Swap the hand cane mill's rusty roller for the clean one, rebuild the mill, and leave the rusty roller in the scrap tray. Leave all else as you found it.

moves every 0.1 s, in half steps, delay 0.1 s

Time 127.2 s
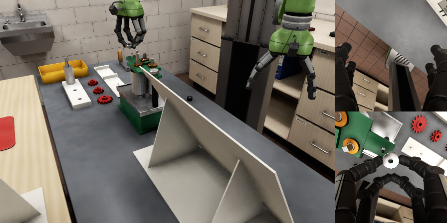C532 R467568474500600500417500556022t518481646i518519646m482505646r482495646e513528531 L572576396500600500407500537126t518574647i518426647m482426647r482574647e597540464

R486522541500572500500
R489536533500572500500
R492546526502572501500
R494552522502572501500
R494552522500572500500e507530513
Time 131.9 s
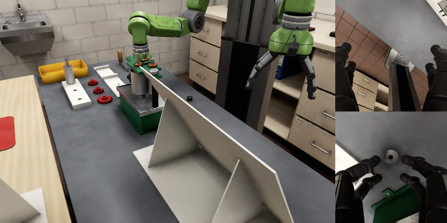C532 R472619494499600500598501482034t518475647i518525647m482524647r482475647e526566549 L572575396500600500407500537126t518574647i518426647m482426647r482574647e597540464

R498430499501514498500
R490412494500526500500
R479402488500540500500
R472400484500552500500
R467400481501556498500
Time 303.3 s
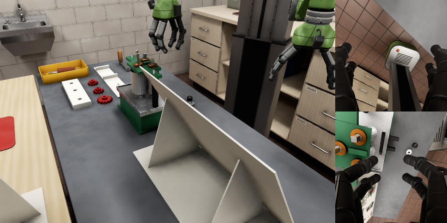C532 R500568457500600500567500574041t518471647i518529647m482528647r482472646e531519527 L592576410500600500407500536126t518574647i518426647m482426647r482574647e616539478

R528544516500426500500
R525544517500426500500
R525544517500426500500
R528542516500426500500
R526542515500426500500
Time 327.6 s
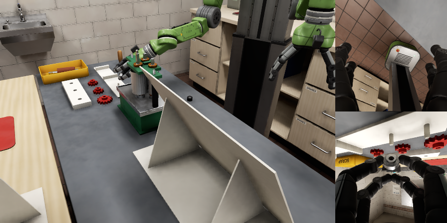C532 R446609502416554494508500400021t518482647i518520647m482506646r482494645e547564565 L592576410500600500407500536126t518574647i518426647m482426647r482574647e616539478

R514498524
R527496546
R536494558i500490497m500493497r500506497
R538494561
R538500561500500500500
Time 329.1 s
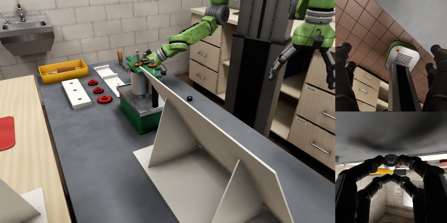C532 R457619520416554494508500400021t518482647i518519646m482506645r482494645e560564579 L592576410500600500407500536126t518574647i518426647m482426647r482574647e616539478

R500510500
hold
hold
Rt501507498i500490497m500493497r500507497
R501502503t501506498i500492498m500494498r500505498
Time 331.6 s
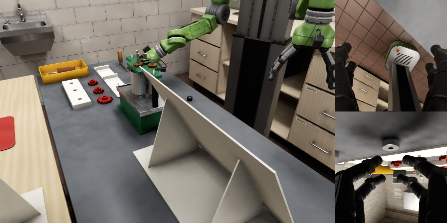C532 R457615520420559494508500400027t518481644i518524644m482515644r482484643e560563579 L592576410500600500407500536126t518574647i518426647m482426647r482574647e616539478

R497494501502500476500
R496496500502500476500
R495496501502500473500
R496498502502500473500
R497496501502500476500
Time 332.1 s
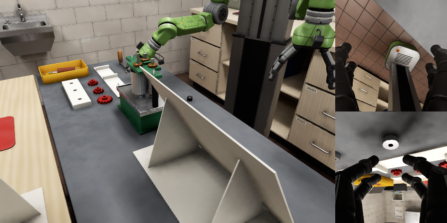C532 R456615520435576495508500400038t518473647i518527646m482527647r482473647e557562574 L592576410500600500407500536126t518574647i518426647m482426647r482574647e616539478

R497496501502500476500
R496496500502500473500
R495496501502500473500
R495496501503500474500
R495498501502500476500
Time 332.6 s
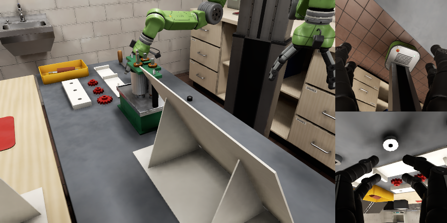C532 R456614520454589496508500400038t518472647i518527646m482527647r482473647e549560567 L592576410500600500407500536126t518574647i518426647m482426647r482574647e616539478

R495498501502502476500
R496496502503502474500
R496496502502500473500
R496498500502500473500
R496498500503500474500
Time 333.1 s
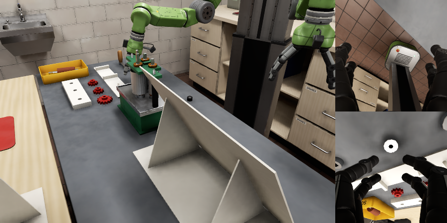C532 R455614520475597498508500400038t518472647i518527646m482527647r482473647e538557561 L592576410500600500407500536126t518574647i518426647m482426647r482574647e616539478

R497496501502500476500
R496496502501500475500
R496498502501500478500
R497498501502500480500
R499498502
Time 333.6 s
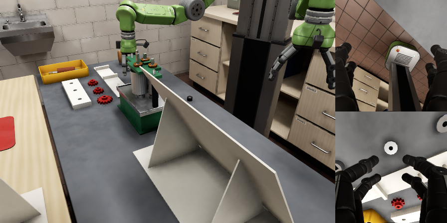C532 R454614520498600500508500400038t518472647i518527646m482527647r482473647e524552555 L592576410500600500407500536126t518574647i518426647m482426647r482574647e616539478

hold
hold
hold
hold
hold
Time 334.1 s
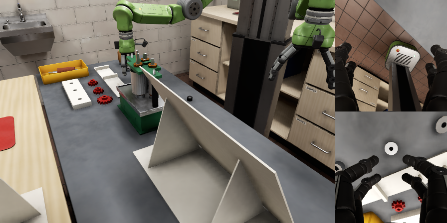C532 R454614520500600500508500400038t518472647i518527646m482527647r482473647e524552555 L592576410500600500407500536126t518574647i518426647m482426647r482574647e616539478

R503500499
hold
hold
hold
R524514502t500505500i500495501m500495500r500505500
R542532503i500490501
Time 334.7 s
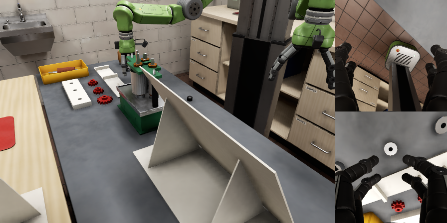C532 R455614520500600500508500400038t518473647i518527646m482527647r482473647e524552555 L592576410500600500407500536126t518574647i518426647m482426647r482574647e616539478

R537546503t500505500i500496500m500495500r500505500
R520544502t500505500i500494500m500495500r500505500
R508530502498500499500t500505500m500495500r500505500
Rt500503499i500495499m500496499r500504499
Rt500507498i500489497m500490497r500510497
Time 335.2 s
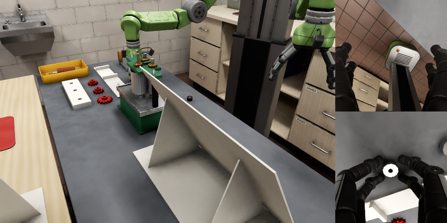C532 R461624520500600500508500400021t518481647i518519647m482520647r482481647e529556557 L592576410500600500407500536126t518574647i518426647m482426647r482574647e616539478

Rt500502499i500497499m500497499r500503499
Rt500505499i500493498m500493498r500507498
Rt500501502i500499502m500500502r500501502
Rt500502501m500499501
Rt500503501i500498502m500499502r500501502
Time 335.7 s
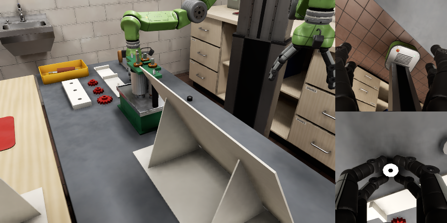C532 R461624520500600500508500400009t518486646i518511646m482513646r482487646e529556557 L592576410500600500407500536126t518574647i518426647m482426647r482574647e616539478

Rt500505500i500495500m500496500r500504500
Rt500505500i500494500m500496500r500506500
Rt500505500i500494500m500495500r500506500
Rt501500500i500499500m500495500r500500499
Rt500503498i500495497m500496498r500505497
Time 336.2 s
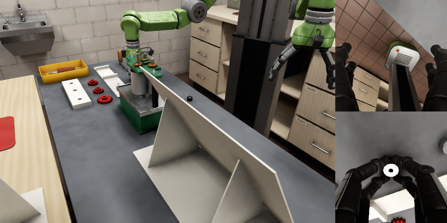C532 R461624520500600500508500400000t518491647i518507648m482511647r482491648e529556557 L592576410500600500407500536126t518574647i518426647m482426647r482574647e616539478

Rt500506497i500490495m500491496r500510495
Rt500508496i500488493m500489494r500513494
Rt500506498i500491496m500493497r500509497
hold
hold
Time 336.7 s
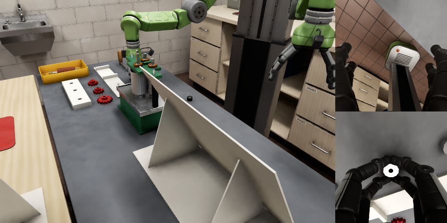C532 R461624520500600500508500400000t519493646i518505646m482507645r482494645e529556557 L592576410500600500407500536126t518574647i518426647m482426647r482574647e616539478

Ri500491496
Rt500506498m500493497r500508497
hold
hold
R502494501i500490496
R503486499500496500500
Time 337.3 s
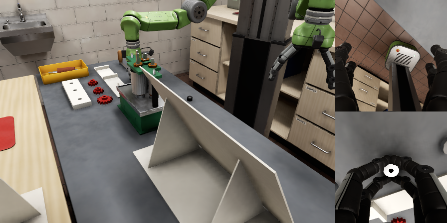C532 R461624520500600500508500400000t519493646i518505646m482507645r482494646e529556557 L592576410500600500407500536126t518574647i518426647m482426647r482574647e616539478

R505470491500476500500
R510458483500454500500m500492497
R518452469500438500500
R523452460500430500500t500507497i500488495m500491496r500510496
R526452455500428500500t500508496i500487494m500489495r500511495
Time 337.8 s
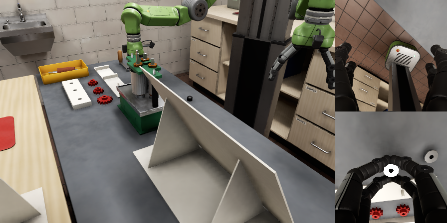C532 R463615515500600500542500409000t519493646i518505646m482507646r482494646e530553556 L592576410500600500407500536126t518574647i518426647m482426647r482574647e616539478

R527452453500428500500t500509496i500485493m500488495r500513494
R525452452500428500500
R525452452501428498500
R525452452501428498500m500488494
R527452453500428500500
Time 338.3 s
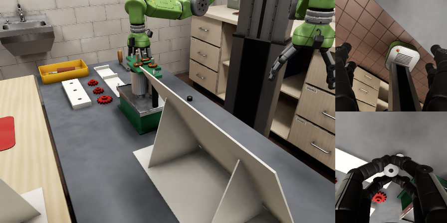C532 R470602502500600500589500455000t519493646i518505646m482506646r482495646e530548552 L592576410500600500407500536126t518574647i518426647m482426647r482574647e616539478

R527452453500428500500
R524452454500428500500
R525452452498428499500
R527452453498428499500
R524450454500428500500
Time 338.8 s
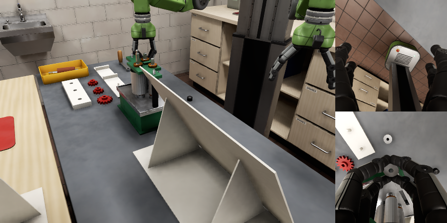C532 R477588488500600500597501526000t519493646i518505646m482506646r482495646e529538545 L592576410500600500407500536126t518574647i518426647m482426647r482574647e616539478

R524452454501430498500
R524452454500430500500
R523452453498428499500
R519450451498428499500
R515450451498428499500
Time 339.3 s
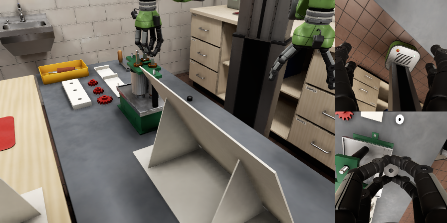C532 R483577476500600500566500575000t519493646i518505646m482506646r482495646e528530539 L592576410500600500407500536126t518574647i518426647m482426647r482574647e616539478

R511452449500428500500
R509454448500428500500
R506458446498428499500
R507466444498428499500
R507476440497428501500e488476449
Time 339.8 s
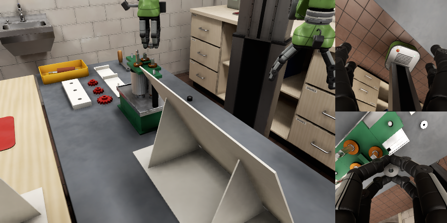C532 R485566462501600501505499600000t519493646i518505646m482506646r482495646e525518528 L592576410500600500407500536126t518574647i518426647m482426647r482574647e616539478

R509486436497428501500e488490445
R510494434497428501500e489492443 Le499500497
R509498432497428501500
R508506433497430501500
R509512436497430501500
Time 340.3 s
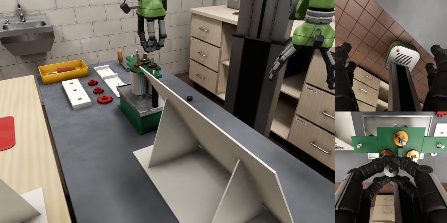C532 R487564443501600501443500582000t519493646i518505646m482506646r482495646e522512513 L592576410500600500407500536126t518574647i518426647m482426647r482574647e616539479

R507522440497428501500
R508526442497430501500
R506526453497444501500
R503518467496460500500
R502510485496478500500
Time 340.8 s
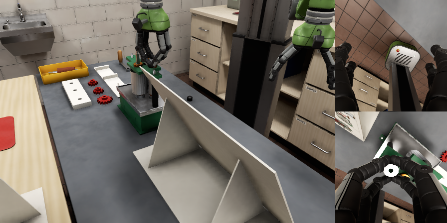C532 R489570428500600501407500537000t519493646i518505646m482506645r482495646e520505500 L592576410500600500407500536126t518574647i518426647m482426647r482574647e616539479

R501502498497492501500
R500500504
hold
hold
hold
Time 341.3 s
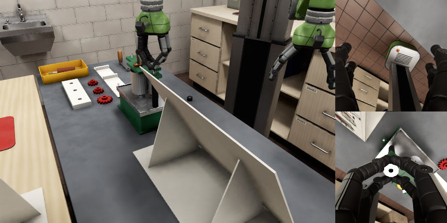C532 R489571427500600500405500530000t519493646i518505646m482506646r482495646e520505498 L592576410500600500407500536126t518574647i518426647m482426647r482574647e616539479

hold
R499498506
hold
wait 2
R501500505
R503500506 B501500500
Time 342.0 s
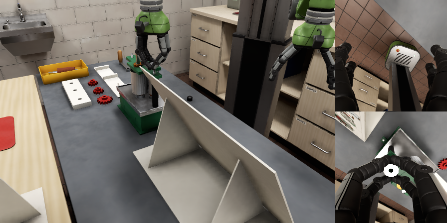C532 R489571427500600500405500531000t519493646i518505646m482506646r482495646e520505498 L592576410500600500407500536126t518574647i518426647m482426647r482574647e616539479

R507498508 B503499500
R508498509 B505498500
R512498511 B507497500
R515500513 B509496500
R520498514 B511496500
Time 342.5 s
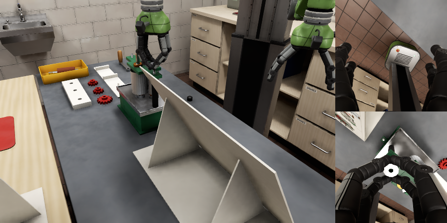C532 R489571427500600500405500531000t519493646i518505646m482506645r482495646e519507499 L589576408500600500407500536126t518574647i518426647m482426647r482574647e613539477

R523498516 B513496500
R525498517 B514495499
R527500518 B514494499
R526500519 B514494500
R527498520 B515494500
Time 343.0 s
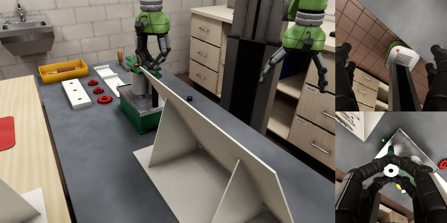C532 R489571427500600500405500531000t519493646i518505646m482506645r482495646e516511500 L582576404500600501407500536126t518574647i518426647m482426647r482574647e607539473

R527498520 B515494500
R527498518 B515495500
R527498518 B514495500
R525498517 B513495500
R522500515 B511496500
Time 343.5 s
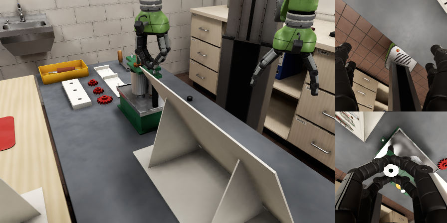C532 R489571427500600500405500531000t519493646i518505646m482506646r482495646e514513501 L576576401500600500407500537126t518574647i518426647m482426647r482574647e601539470

R519498515 B510497500
R515498513 B508497499
R513498510 B506497500
R508498507 B504498500
hold
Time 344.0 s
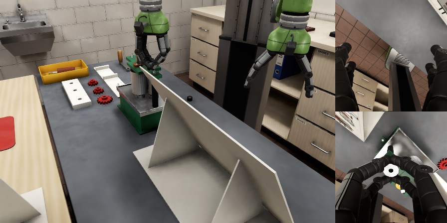C532 R489571427500600500405500531000t519493646i518505646m482506645r482495646e512515501 L572576399500600500407500537126t518574647i518426647m482426647r482574647e596539467

hold
hold
hold
R502498504
R503500502
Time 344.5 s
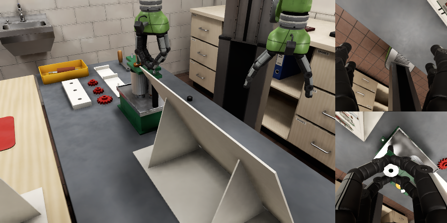C532 R489571427500600500405500531000t519493646i518505646m482506645r482495646e512515501 L572576399500600500407500537126t518574647i518426647m482426647r482574647e596539467

R503502502e502512497
R502504504
R502508504
R501506503
R501508503
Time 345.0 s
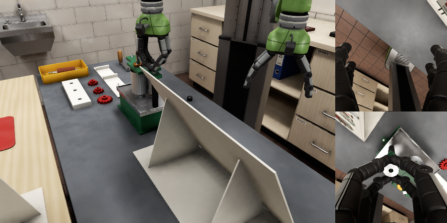C532 R489572427500600500405500531000t519493646i518505646m482503644r482497645e512517501 L571576398500600500407500537126t518574647i518426647m482426647r482574647e596539467

R500508504
R500508504
R500508504
hold
R501500503
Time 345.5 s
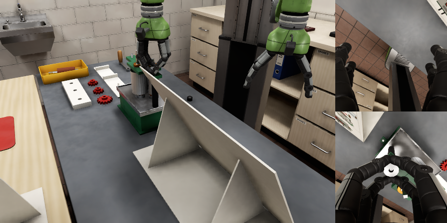C532 R489575427500600500405500531000t519493646i518505646m482503644r482497645e512518501 L571576398500600500407500537126t518574647i518426647m482426647r482574647e596539467

hold
Rt499508496i500487494m500493497r500508496
R501500503500498500500t499507497i500489495m500495498r500506497
hold
Rt500507497
hold
R501500503500516500500
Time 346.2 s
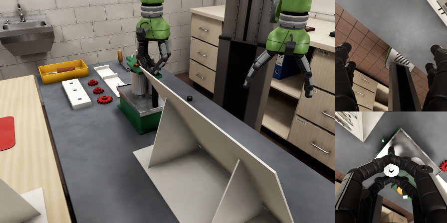C532 R489575427500600500405500530000t519493646i518505646m482504644r482497645e512518501 L571576399500600500407500537126t518574647i518426647m482426647r482574647e596539467

R501500503500558500500t500508496i500487494m500493497r500508496
R501498503500592500500t500508496i500487494m500491496r500509495
R501498503500606500500t499508496i500488494r500510495
R502498504500610500500
R501498503500610500500m500490495
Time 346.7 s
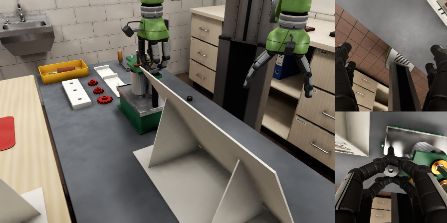C532 R489575427500600500443500582000t519495645i518501645m482504645r482498644e512521501 L571576399500600500407500537126t518574647i518426647m482426647r482574647e596539467

R501498503500608500500
R501498503500608500500
R501498503500608500500
R501498503500608500500
R501498503500608500500
